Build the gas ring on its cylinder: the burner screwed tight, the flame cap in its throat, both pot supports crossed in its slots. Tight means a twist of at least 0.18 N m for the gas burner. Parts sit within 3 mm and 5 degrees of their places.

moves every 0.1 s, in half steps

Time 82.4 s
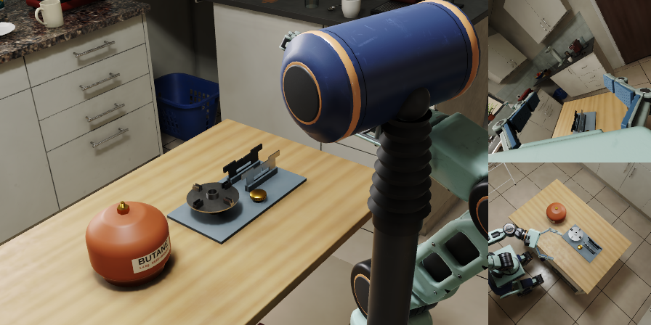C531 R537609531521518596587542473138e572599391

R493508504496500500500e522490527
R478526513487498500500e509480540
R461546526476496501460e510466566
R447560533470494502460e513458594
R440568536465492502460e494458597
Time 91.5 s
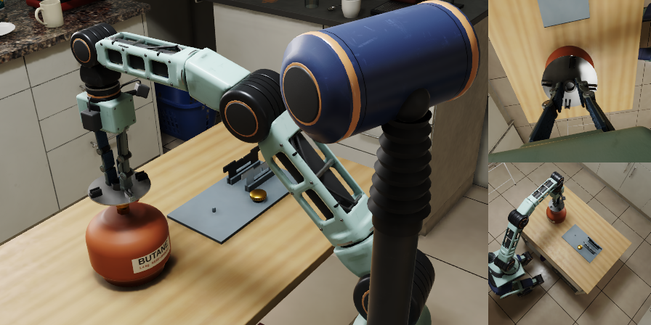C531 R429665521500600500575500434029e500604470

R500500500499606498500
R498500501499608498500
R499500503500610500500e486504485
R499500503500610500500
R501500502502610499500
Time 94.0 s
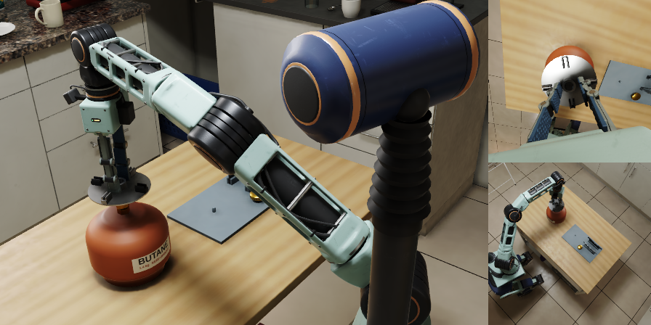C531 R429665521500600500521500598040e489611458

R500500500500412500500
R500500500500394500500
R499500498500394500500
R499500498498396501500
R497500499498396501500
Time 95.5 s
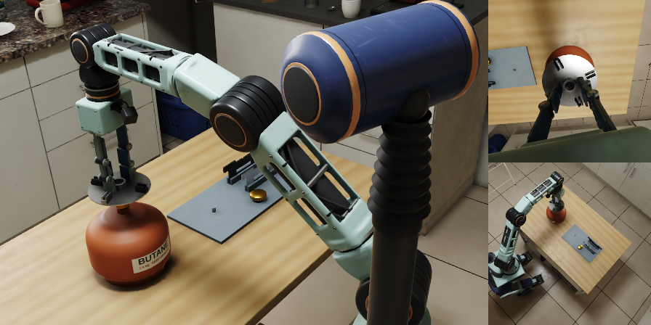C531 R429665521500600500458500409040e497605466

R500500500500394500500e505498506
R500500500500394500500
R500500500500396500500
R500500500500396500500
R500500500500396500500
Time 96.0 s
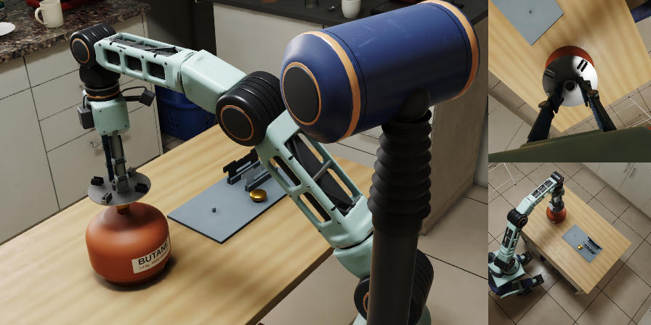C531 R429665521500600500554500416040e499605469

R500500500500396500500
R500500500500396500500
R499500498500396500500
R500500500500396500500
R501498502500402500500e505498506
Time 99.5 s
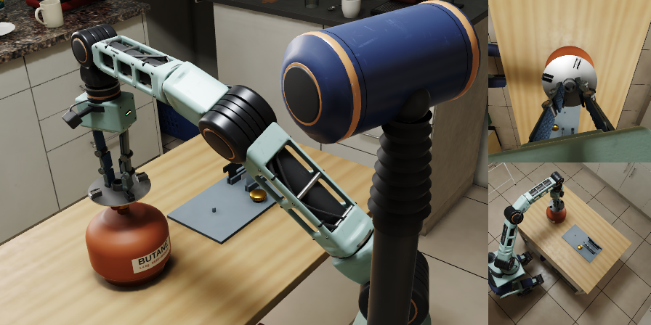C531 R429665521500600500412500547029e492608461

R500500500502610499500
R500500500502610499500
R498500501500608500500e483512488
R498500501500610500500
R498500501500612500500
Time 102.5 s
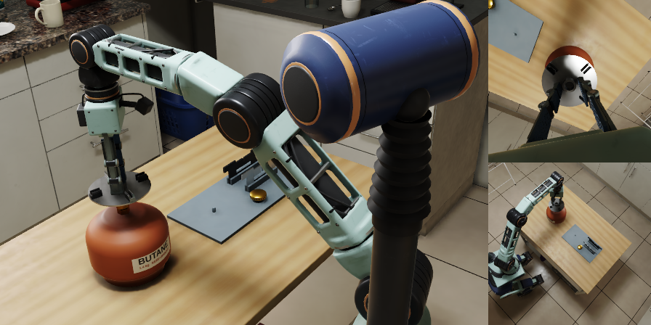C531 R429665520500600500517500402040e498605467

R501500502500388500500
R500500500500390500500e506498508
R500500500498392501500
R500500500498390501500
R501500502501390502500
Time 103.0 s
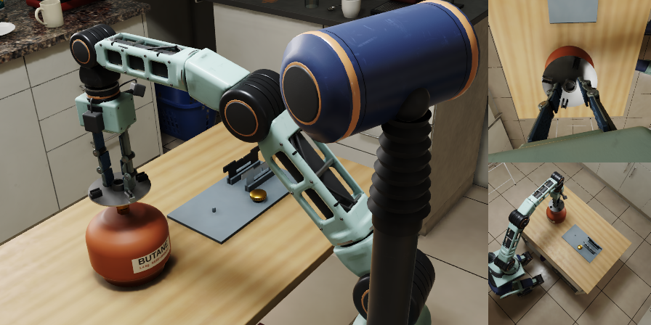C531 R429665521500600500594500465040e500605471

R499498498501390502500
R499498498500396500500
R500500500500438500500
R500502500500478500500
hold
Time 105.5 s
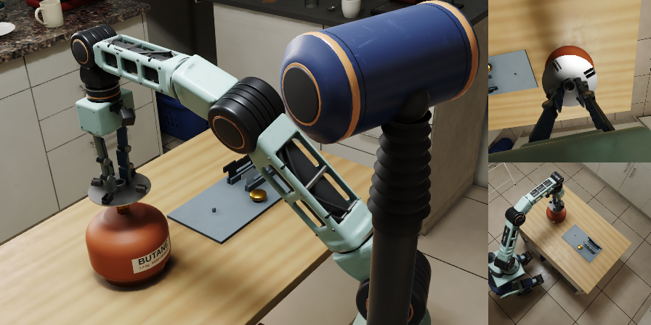C531 R429665521500600500434500425028e496606465

R500500500500612500500
R500500500499608498500
R500500500499608498500
R500500500500608500500
R500500500502610499500
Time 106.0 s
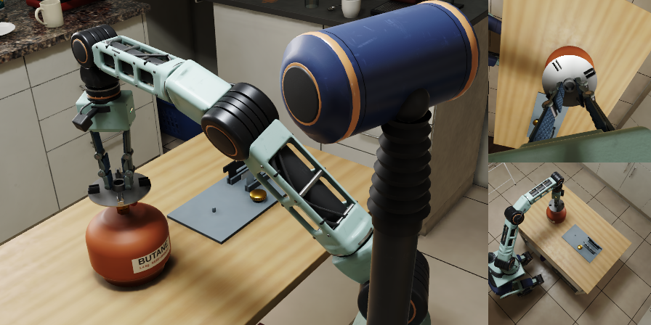C531 R429665521500600500400500509028e494607462

R500500500502610499500
R500500500500610500500e482510486
R498500501500610500500
R498500501499610498500
R498500501499610498500
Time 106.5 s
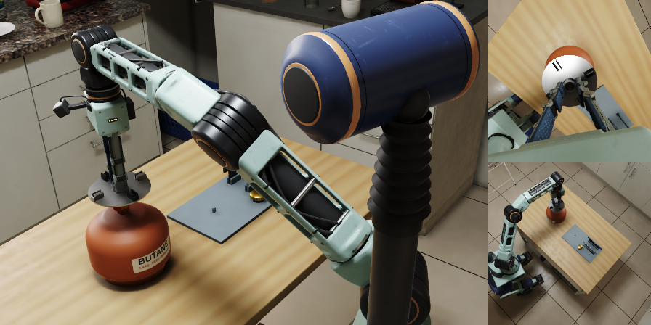C531 R429665521500600500467500594028e490610459

R498500501500610500500
R498500501500612500500
R498500501500602500511
R498500501500564500500
R500502500502522499500
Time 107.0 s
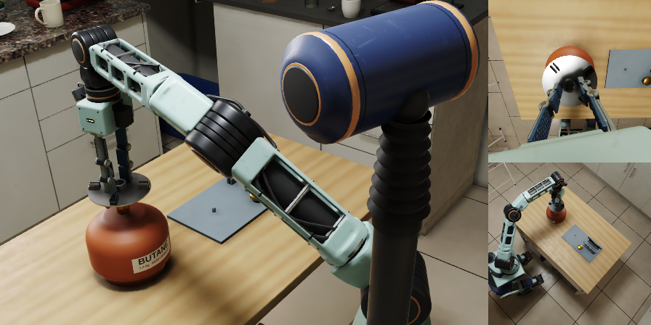C531 R429665521500600500546500589040e488611457

hold
R500500500500500500500
hold
hold
hold
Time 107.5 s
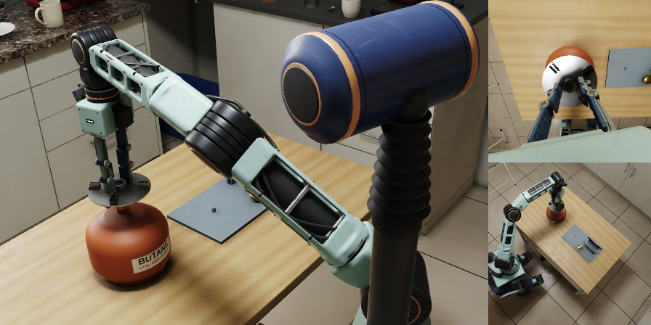C531 R429665521500600500546500589040e488611457

R500500500500454500500
R500500500500406500500e504494504
R501500502500390500500
R500500500500390500500
R502498499500392500500
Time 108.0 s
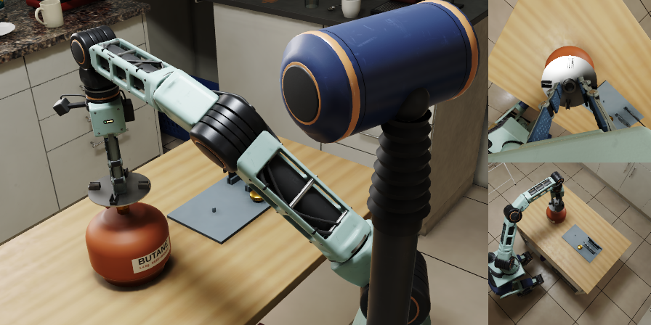C531 R429666521500600500471500596040e489610459

R502498499500392500500
R500500500500388500500
R500500500500388500500
R500500500500388500500
R500500500500392500500e506496508
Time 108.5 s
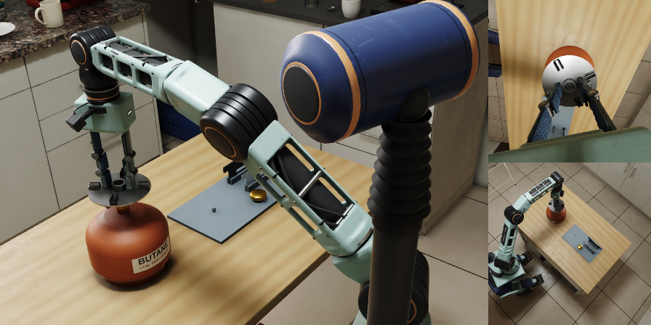C531 R429666521500600500401500514040e493607462

R500500500500390500500
R500500500500388500500
R501500502500390500500
R500500500500392500500
R499500498500388500500
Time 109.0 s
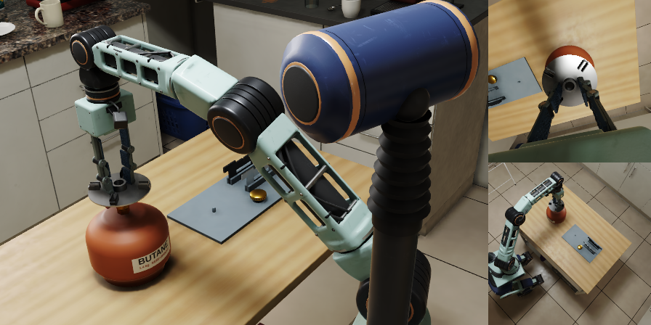C531 R429665521500600500438500421040e496606464

R500500500500390500500
R500500500500390500500
R500500500500388500500e504500509
R500500500500392500500
R500500500500390500500
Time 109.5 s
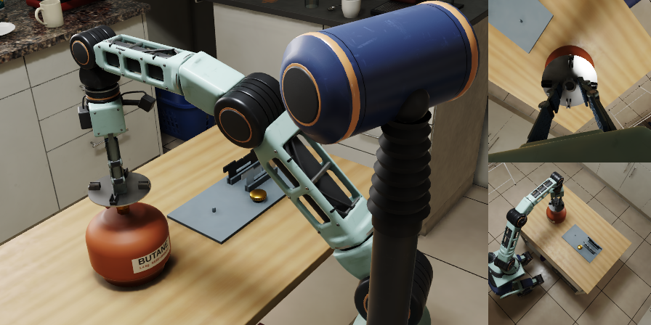C531 R429666521500600500537500407040e499605467

R500500500500390500500
R500500500500390500500
R500500500500392500500
R500498500500390500500
R500498500500388500500
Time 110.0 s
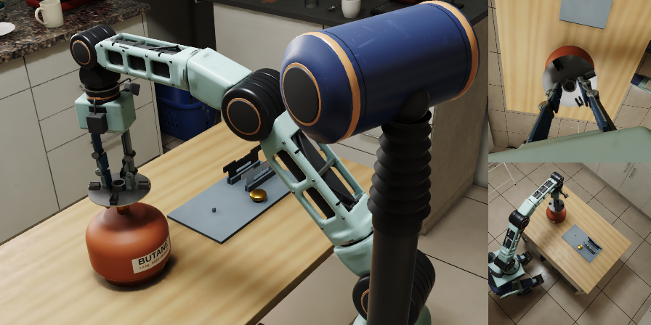C531 R429665521500600500597500474040e501605471

R500500500500396500500
R500500500500436500500
hold
hold
R500500500500500500460
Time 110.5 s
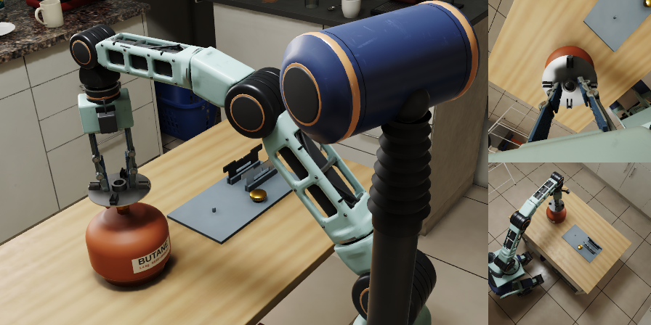C531 R429665521500600500597500524040e502605473

hold
hold
hold
hold
hold
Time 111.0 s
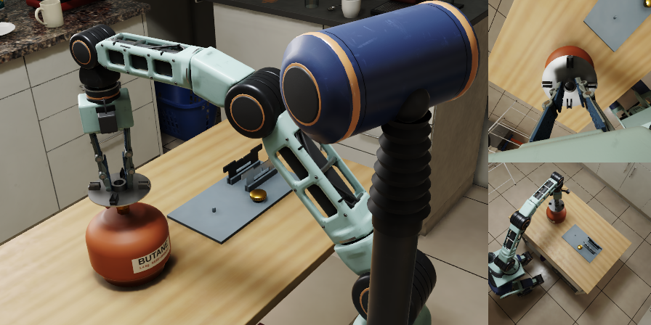C531 R429665521500600500597500524028e502605473

R500500500500508500500
R500500500500546500500e492498488
R500502500500588500500
R500502500500606500500
R500502500500612500500
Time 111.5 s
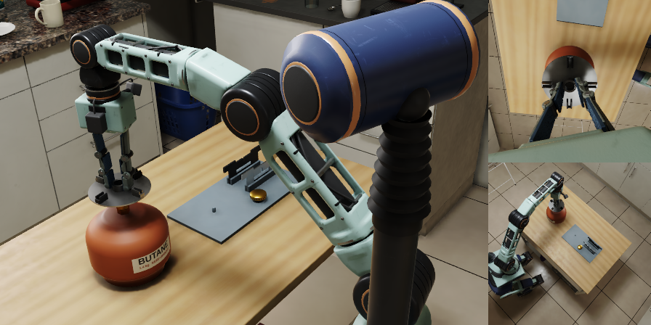C531 R429665521500600500595500469028e501604471

R500502500500608500500
R498502501500608500500
R498502501500612500500
R498502501500612500500
R498502501500610500500
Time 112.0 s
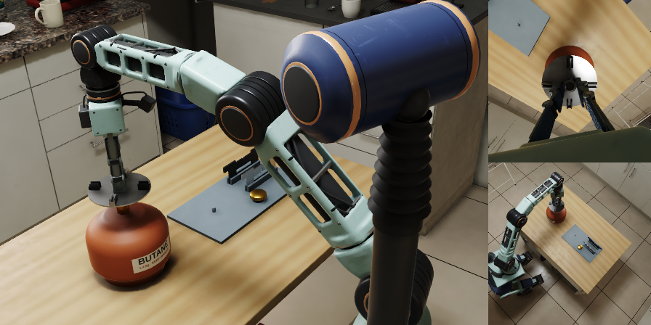C531 R429665521500600500521500402028e499605468

R498502501499608498500e488508484
R498502501499608498500
R498502501500608500500
R498502501500608500500
R498502501500608500500
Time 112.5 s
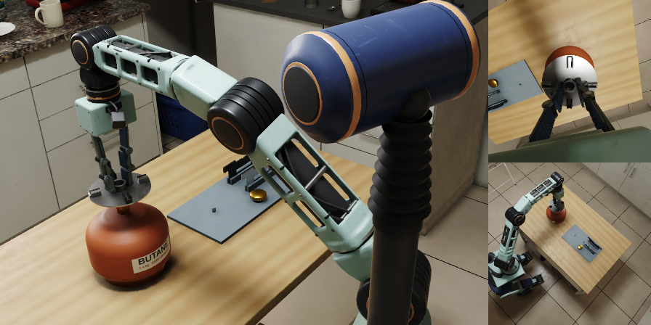C531 R429665521500600500420500440028e496606464

R498502501500612500500
R498502501500612500500
R498502501500612500500e486508485
R498502501500608500500
R498502501502610499500
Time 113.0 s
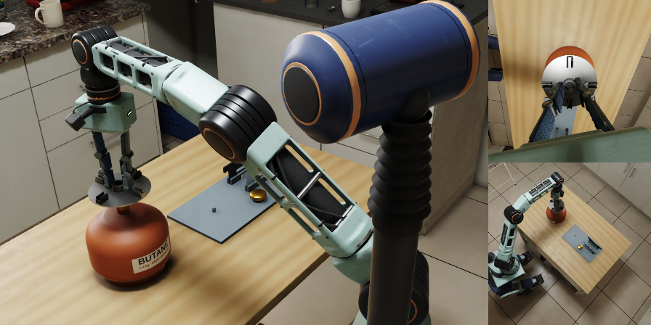C531 R429666521500600500408500539028e493607461

R498502501501610497500
R498502501499608498500
R500502500500610500500
R500502500500610500500
R500502500500612500500e481512489
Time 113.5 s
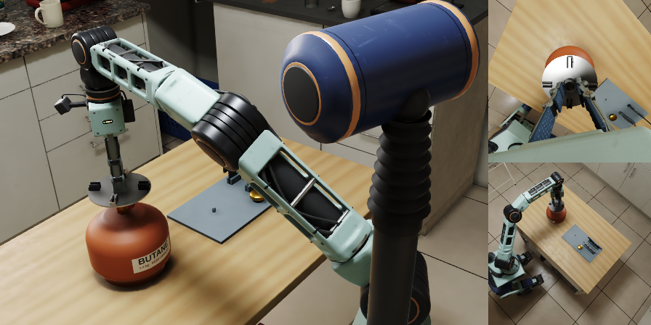C531 R429666521500600500477500597028e490609459

R498502501500610500500
R498502501499604498511
R498502501499564498500
R500502500500522500500
hold
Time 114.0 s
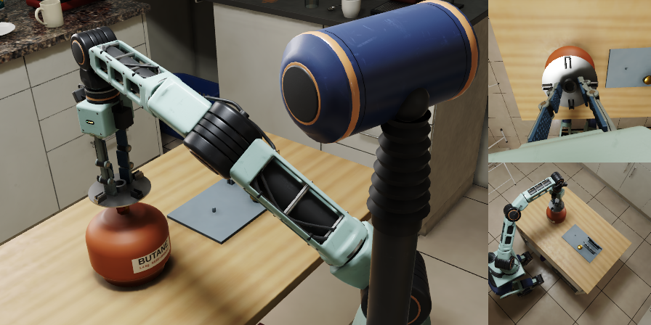C531 R429666521500600500546500589040e487612457

hold
hold
R500500500500456500500
R500498500500410500500
R500498500500396500500
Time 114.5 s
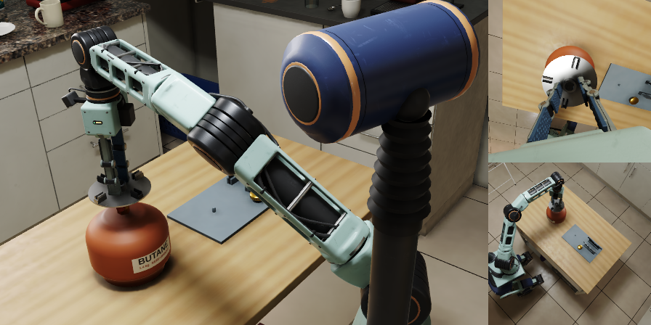C531 R429666521500600500515500599040e488611458

R500500500500392500500
R500500500500392500500e507494505
R501500502500394500500
R500502500500392500500
R500500500500392500500
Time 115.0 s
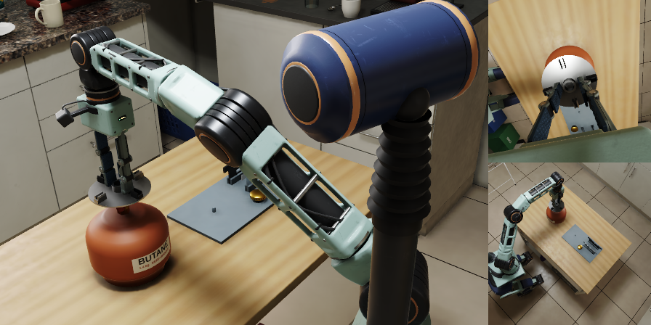C531 R429666521500600500424500565040e491608460

R500498500500396500500
R500500500500394500500
R500500500498394501500
R500500500498396501500
R500500500500394500500
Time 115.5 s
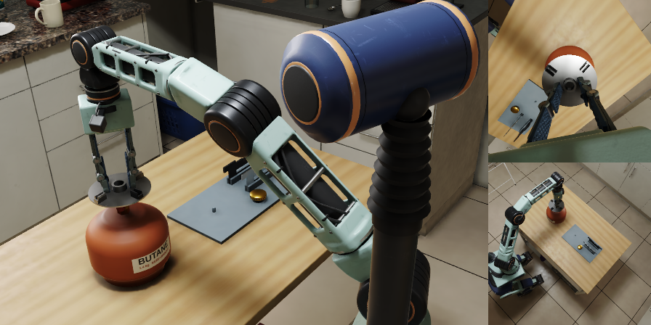C531 R429666521500600500408500462040e495606463

R500500500500394500500e507498505
R500500500500394500500
R500500500500396500500
R500500500500394500500
R500500500500394500500
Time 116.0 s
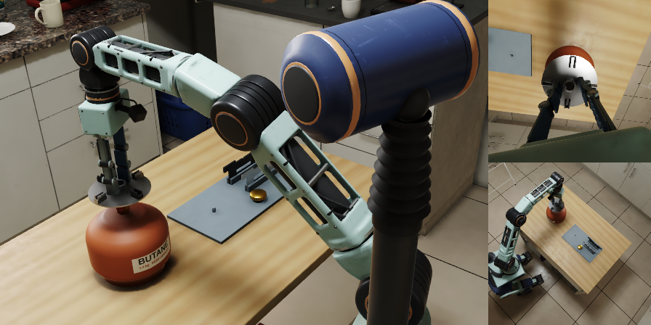C531 R429666521500600500483500401040e497605466

R500500500500392500500
R500500500500394500500
R500500500500396500500
R500500500500402500500
R500500500500440500500
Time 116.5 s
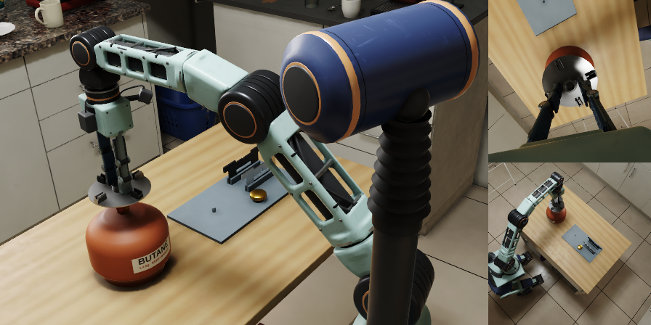C531 R429666521500600500569500428040e500604469

R500500500500478500500
hold
R500500500500500500484
hold
hold
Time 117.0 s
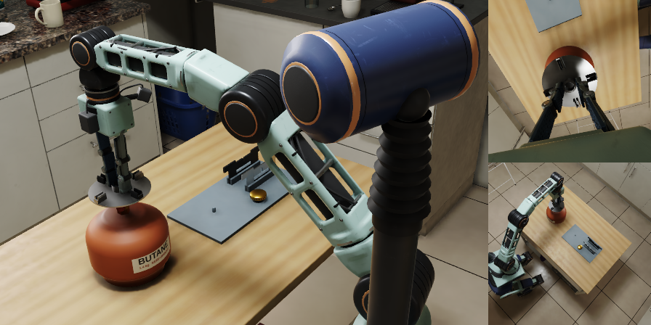C531 R429666521500600500572500431030e500604470

hold
hold
R500500500500502500493
R500500500500508500504
R500500500500546500500e493502490
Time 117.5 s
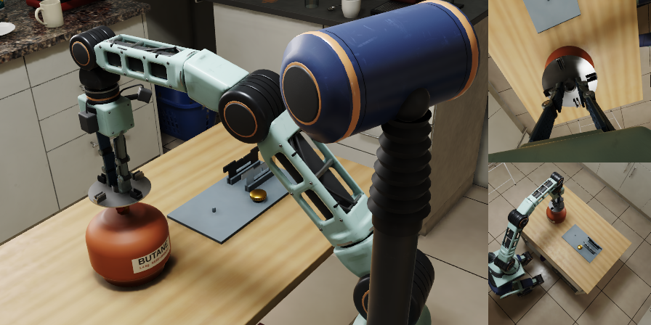C531 R429666521500600500567500426029e500604470

R500500500500586500500
R498500501500604500500
R500500500500606500500
R500500500500610500500
R500500500500608500500
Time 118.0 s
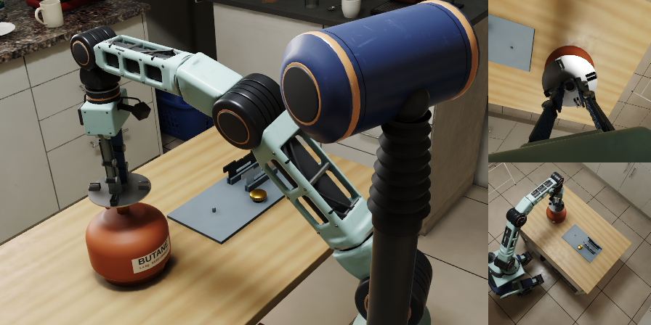C531 R429666521500600500485500401029e498605467

R500500500500608500500
R500500500500606500500e485506483
R500500500500610500500
R500500500501606497500
R500500500501608497500
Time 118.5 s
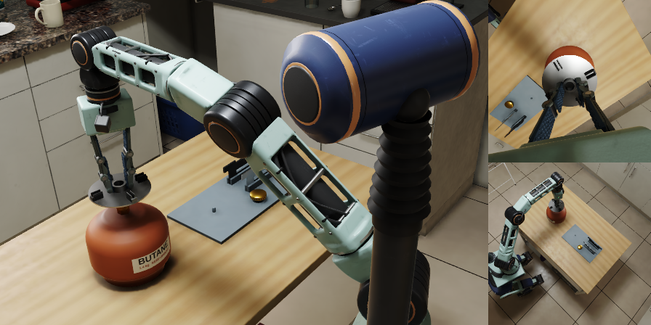C531 R429666521500600500408500461029e495607463

R500500500500610500500
R500500500500608500500
R500500500500608500500
R500500500500606500500
R500500500502606499500
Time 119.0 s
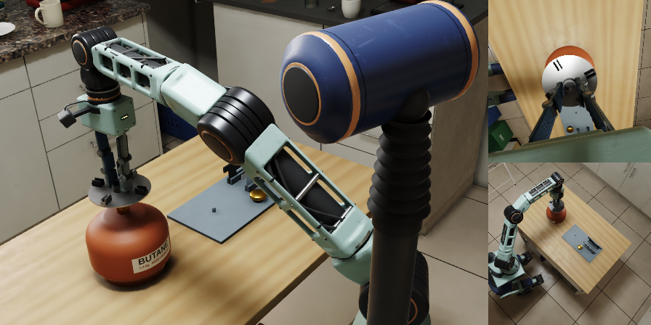C531 R429666521500600500426500567029e492608461

R498500501502610499500e484512486
R498500501500606500500
R498500501500598500500
R498500501500586500500
R498500501500574500500
